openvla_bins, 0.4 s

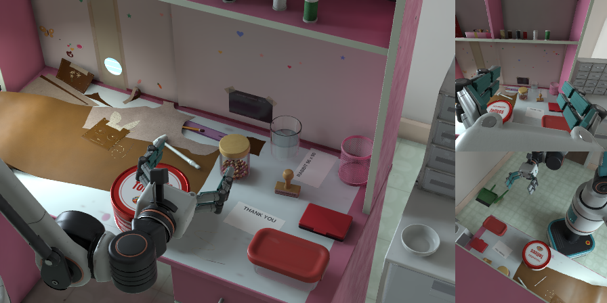R -58 19 1297, 34 -59 74, 92 37 -12, 120. Camera 1289, -2 -74 -68

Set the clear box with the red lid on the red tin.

133 125 130 130 137 134 255
